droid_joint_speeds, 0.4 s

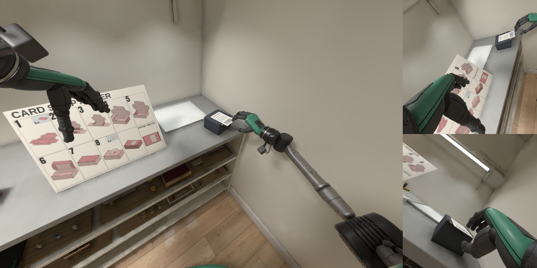R joints 32 35 -17 72 133 -31 -95, 675 -245 83, 68 46 -57, 47 33 82, 34, tips 15 23 124, 21 71 125, 4 71 125, -12 72 122, -27 74 109. L joints 71 67 -32 127 77 -95 38, 442 232 297, -1 1 -100, -98 20 1, 96, tips 15 12 123, 21 -106 124, 4 -106 125, -13 -107 122, -28 -104 102. Torso joints 232. Base. Head -6 33. Camera 149 -9 491, 75 -8 -66, -10 -99 1

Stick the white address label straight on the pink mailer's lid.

[0.20, -0.18, -0.05, -0.25, -0.06, -0.04, -0.08, 0.65, 0.000, 0.000, 0.000, 0.000, 0.000, 0.000, 0.000, 0.000, 0.000, 0.000, 0.000, 0.000, 0.000, 0.000, 0.000, 0.00, 0.00, 0.00, 0.00, 0.00, 0.00, 0.00, 0.00, 0.000, 0.000, 0.000, 0.000, 0.000, 0.000, 0.000, 0.000, 0.000, 0.000, 0.000, 0.000, 0.000, 0.000, 0.000, 0.000, 0.000, 0.000, 0.000, 0.00, 0.00]
